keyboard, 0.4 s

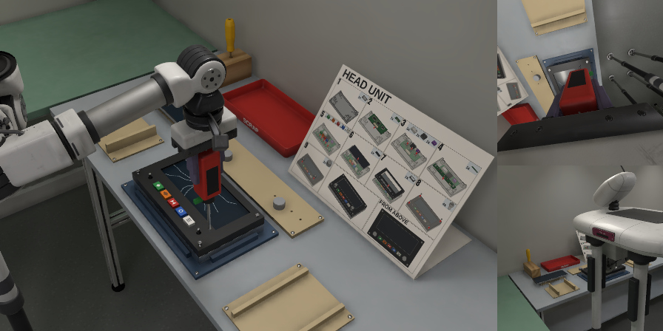R -74 707 805, 0 100 1, -81 0 -59, 42. Base. Camera 1804, 1 65 76, 100 -1 0

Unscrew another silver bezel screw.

> d65 w45 x10
